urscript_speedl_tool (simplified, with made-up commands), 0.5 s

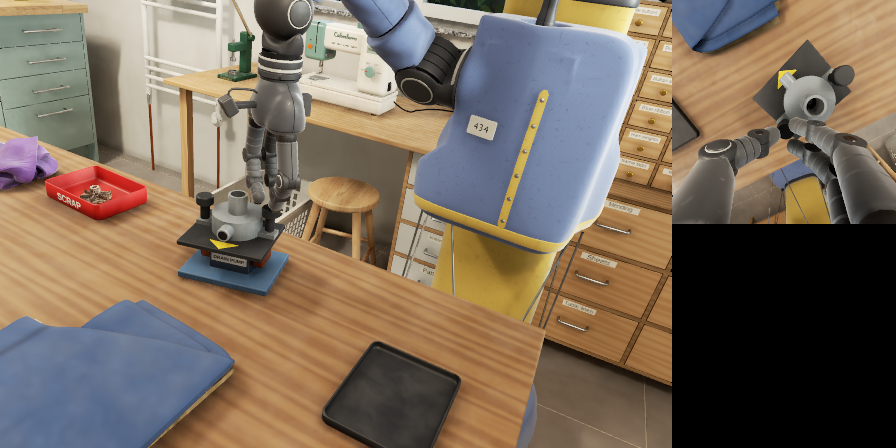R -61 333 711, -1 100 1, -48 -1 88, 9, tips 0 -16 177, 15 16 178, -15 15 178. Camera 1285, 5 46 88, 99 -11 0

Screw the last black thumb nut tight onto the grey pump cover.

speedl(in_tool([-0.006, 0.003, -0.001, 0.00, 0.00, -1.88]), a=5)
rq_move(240)
set_thumb([0.000, 0.000, 0.000])
set_index([0.000, 0.000, 0.000])
set_middle([0.000, 0.000, 0.000])
